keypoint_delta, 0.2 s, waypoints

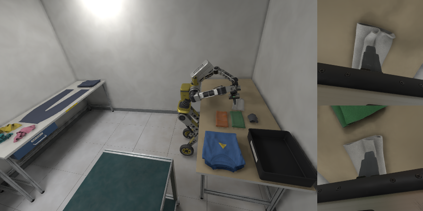R 776 1035 1486, 20 97 -10, -88 23 42, 0. L 870 1033 1664, 22 97 -10, 87 -24 -42, 0. Base. Camera 1913, -7 54 84, 99 13 0

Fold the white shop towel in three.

R486506508508497494508499494 L482506507506497496506499496 B500500500
